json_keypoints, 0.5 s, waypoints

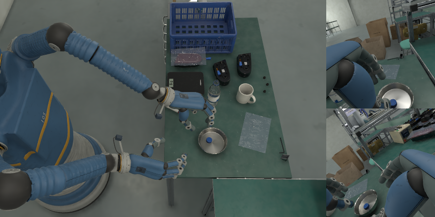R 782 -170 922, 57 67 -47, 77 -64 0, 101, tips 26 11 198, 37 138 199, 7 138 199, -22 138 194. L 918 -38 919, 31 -24 -92, -93 -26 -25, 55, tips 26 -34 197, 41 -115 199, 11 -115 199, -18 -64 106. Camera 797 -664 2124, -4 51 -86, 100 2 -4
{"right": {"points": [713.8, -250.5, 978.3, 735.7, -130.9, 921.3, 828.2, -208.4, 921.9], "thumb": [26.0, 11.2, 197.7], "index": [37.2, 137.8, 199.5], "middle": [7.3, 137.8, 199.2], "ring": [-21.7, 138.3, 193.6]}, "left": {"points": [880.0, -8.4, 1028.9, 882.6, -47.4, 909.4, 952.5, -28.1, 928.1], "thumb": [26.1, -34.5, 197.5], "index": [41.3, -115.2, 199.3], "middle": [11.1, -115.2, 199.3], "ring": [-18.4, -64.4, 106.4]}}

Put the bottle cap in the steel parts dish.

{"right": {"points": [714.3, -249.5, 977.9, 736.4, -130.0, 920.8, 828.8, -207.7, 921.4], "thumb": [26.0, 11.3, 197.7], "middle": [7.4, 137.9, 199.1], "ring": [-21.7, 138.5, 193.6]}, "left": {"points": [831.1, 3.1, 1059.1, 840.5, -36.2, 940.1, 909.5, -17.0, 962.9], "thumb": [26.2, -34.2, 197.5], "index": [41.3, -115.3, 199.3], "middle": [11.1, -115.3, 199.2], "ring": [-18.4, -64.2, 106.0]}}
